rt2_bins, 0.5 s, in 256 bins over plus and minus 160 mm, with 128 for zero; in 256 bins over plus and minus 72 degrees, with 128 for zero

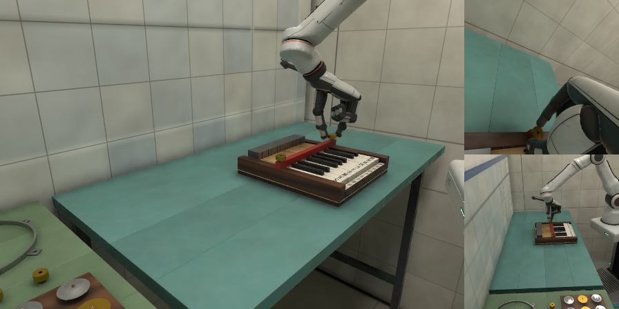R 469 -259 95, -2 -4 -100, -76 -65 4, 14, tips 24 41 177, 22 88 178, 10 63 98, -14 59 89, -30 58 80. Base. Camera 346 758 350, 39 -86 -31, -91 -41 -1

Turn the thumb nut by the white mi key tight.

0 128 128 128 128 128 128 255 115 139 127 141 117 127 128 128 128 128 128 128 128 128 128 128 128 128
